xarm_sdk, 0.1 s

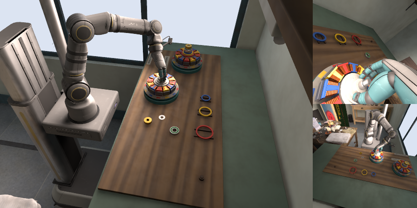R 410 148 110, 3 -1 -100, 36 -93 2, 30, tips 11 17 105, 21 59 106, 5 60 105. Base. Camera 545 -699 765, -13 71 -69, 98 18 0
arm.set_servo_cartesian([410.1, 148.0, 110.5, 179.1, -1.4, 21.4])
arm.set_gripper_position(317)
arm.move_thumb(11.3, 16.9, 104.6)
arm.move_index(20.6, 59.4, 106.0)
arm.move_middle(5.4, 59.7, 104.9)
base.move(0.0, 0.0, 0.0)

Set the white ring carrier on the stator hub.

arm.set_servo_cartesian([410.2, 147.7, 110.5, 179.1, -1.4, 21.3])
arm.set_gripper_position(418)
arm.move_thumb(12.4, 13.3, 104.6)
arm.move_index(19.6, 65.6, 105.0)
arm.move_middle(5.4, 66.4, 104.9)
base.move(0.0, -0.1, 0.0)
